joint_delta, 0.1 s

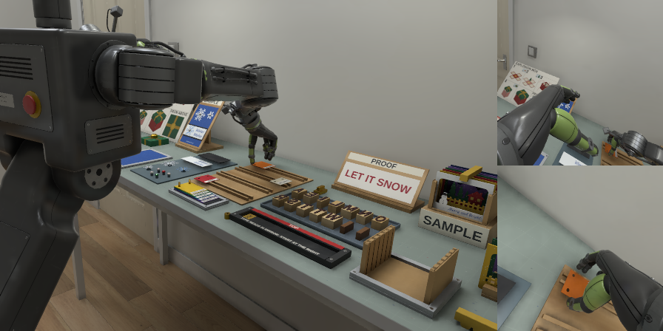R joints 85 11 -108 54 -122 57 -104, 685 -104 857, 2 0 -100, 96 -28 2, 61, tips 15 9 125, 24 84 126, 6 85 125, -10 40 66, -21 39 59. L joints 42 29 -8 135 34 -88 79, 495 152 1175, 51 -69 -51, -86 -43 -26, 96, tips 15 12 123, 21 -106 124, 4 -106 125, -13 -107 122, -28 -104 102. Torso joints 412. Base. Camera -461 -714 1229, 83 48 -30, 51 -86 4

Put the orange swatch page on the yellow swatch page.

R499499500499499499500501t500500500i500500500m500500500r500500500l500500500
